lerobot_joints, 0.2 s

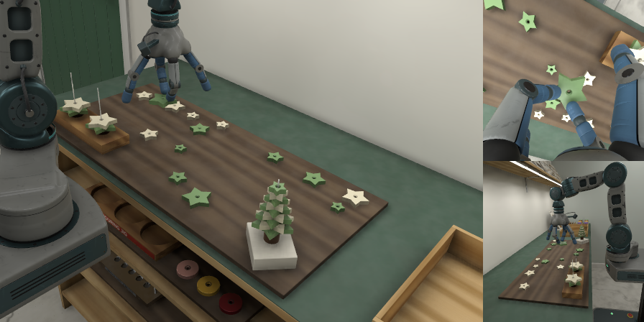R joints -62 74 -1 108 1 72 -81, 449 80 164, 1 -1 -100, 37 93 0, 19, tips 0 -18 157, 97 0 156, 0 19 158, -98 0 156. Torso joints 564. Base. Camera -202 -710 639, 64 54 -54, 67 -74 6
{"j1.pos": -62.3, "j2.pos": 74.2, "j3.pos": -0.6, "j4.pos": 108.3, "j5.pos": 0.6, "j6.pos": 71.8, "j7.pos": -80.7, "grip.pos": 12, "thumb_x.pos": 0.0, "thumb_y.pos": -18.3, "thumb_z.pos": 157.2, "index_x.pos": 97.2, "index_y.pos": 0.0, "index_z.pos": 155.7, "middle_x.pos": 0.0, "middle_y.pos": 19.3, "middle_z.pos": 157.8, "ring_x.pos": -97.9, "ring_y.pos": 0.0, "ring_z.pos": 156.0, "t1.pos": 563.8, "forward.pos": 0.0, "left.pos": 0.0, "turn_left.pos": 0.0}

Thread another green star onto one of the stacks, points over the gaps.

{"j1.pos": -66.7, "j2.pos": 73.5, "j3.pos": -5.7, "j4.pos": 109.1, "j5.pos": 0.1, "j6.pos": 76.6, "j7.pos": -70.0, "grip.pos": 2, "thumb_x.pos": 0.0, "thumb_y.pos": 4.1, "thumb_z.pos": 144.4, "index_x.pos": 96.9, "index_y.pos": 0.0, "index_z.pos": 155.9, "middle_x.pos": 0.0, "middle_y.pos": -15.0, "middle_z.pos": 135.5, "ring_x.pos": -97.7, "ring_y.pos": 0.0, "ring_z.pos": 156.1, "t1.pos": 563.8, "forward.pos": 0.0, "left.pos": 0.0, "turn_left.pos": 0.0}
